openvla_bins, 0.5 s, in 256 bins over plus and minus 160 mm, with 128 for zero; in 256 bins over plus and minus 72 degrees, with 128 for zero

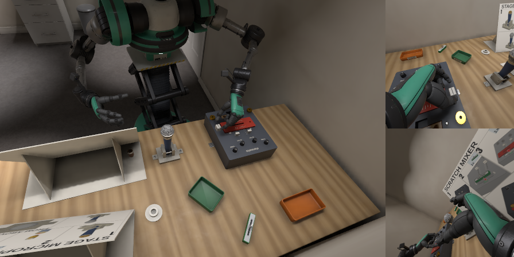R -263 -84 747, 100 -7 -5, 2 76 -65, 96, tips 15 -12 123, 21 106 124, 4 106 125, -13 107 122, -28 104 102. L 119 -24 862, -58 67 47, -34 -72 60, 22, tips 15 -21 124, 15 -73 125, 6 -43 74, -10 -40 66, -22 -39 60. Base. Camera 744, 8 -65 -76

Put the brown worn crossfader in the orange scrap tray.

128 128 128 128 128 128 255 128 128 128 128 128 128 128 128 128 128 128 128 128 128 128 128 122 122 128 128 128 61 128 128 128 128 128 128 128 128 128 128 128 128 128 128 128 128 128 128
